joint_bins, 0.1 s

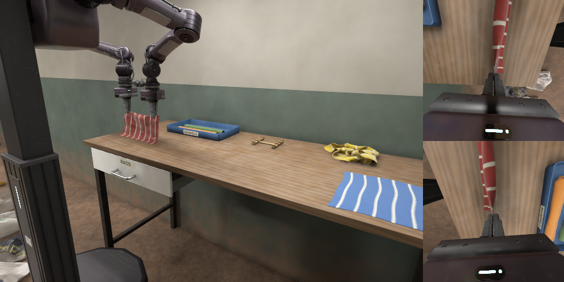R joints 69 27 -99 98 -74 -21 72, 394 -76 984, -1 0 -100, 100 -5 -1, 2. L joints 67 37 -95 100 -74 -22 58, 406 133 984, 0 0 -100, -100 4 0, 2. Torso joints 946. Base. Camera -428 -956 1202, 80 53 -28, 56 -83 0

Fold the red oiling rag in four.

136 126 123 127 130 135 128 0 135 127 124 128 128 134 133 0 128 128 128 128
